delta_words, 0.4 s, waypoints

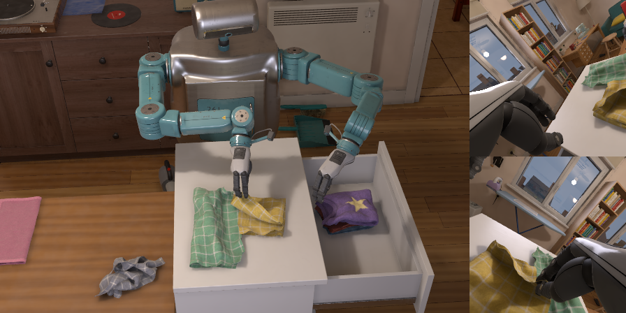R 3 1316 1382, 5 94 -34, -24 -32 -92, 0, tips 14 38 125, 21 49 125, 3 48 126. L 218 1257 1310, -23 95 -22, 49 31 81, 22, tips 15 -28 124, 21 -65 125, 4 -65 125. Base. Camera 1600, -1 65 76, 100 2 0

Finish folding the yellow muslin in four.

R left 10 near 40 tipaway 5 ccw 1t501509497i499495498m501497499 L right 1 open 1t500500500i500500500m500500500 B500500500
